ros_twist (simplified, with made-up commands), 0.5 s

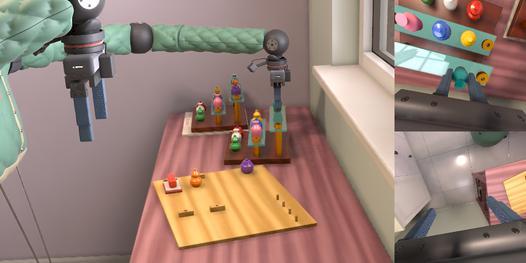R 524 -525 1180, 0 0 -100, 0 100 0, 110. L 913 489 903, 0 0 -100, 4 100 0, 33. Base. Camera 755 -1461 1463, -6 95 -31, 100 4 -7

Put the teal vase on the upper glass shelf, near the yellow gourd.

right_twist: {linear: {x: -0.001, y: -0.001, z: 0.000}, angular: {x: 0.00, y: 0.00, z: 0.00}}
right_gripper: {position: 0.110}
left_twist: {linear: {x: 0.000, y: 0.000, z: -0.005}, angular: {x: 0.00, y: 0.00, z: 0.00}}
left_gripper: {position: 0.045}
cmd_vel: {linear: {x: 0.000, y: 0.000}, angular: {z: 0.000}}
